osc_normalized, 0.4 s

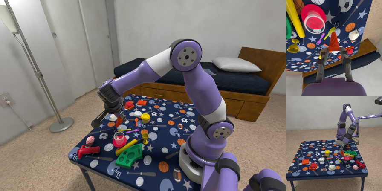R 354 42 592, 22 -42 -88, 97 -2 25, 32. Camera 49 323 925, 47 -74 -47, -84 -54 0

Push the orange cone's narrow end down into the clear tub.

[-0.071, 0.130, 0.063, -0.367, 0.068, 0.295, 0.32]
